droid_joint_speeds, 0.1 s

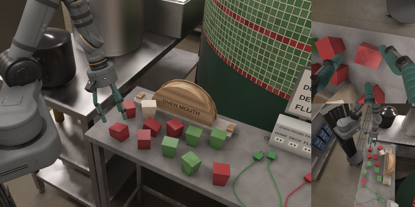R joints -71 60 26 141 -72 24 -15, 390 100 105, 13 -31 -94, -98 11 -17, 82. Torso joints 935. Base. Camera 95 -693 819, 40 68 -62, 87 -49 3

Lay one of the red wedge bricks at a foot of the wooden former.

[-0.61, 0.92, 0.75, -0.52, -0.79, -0.14, 0.59, 0.36, 0.003, 0.000, 0.000, 0.00]
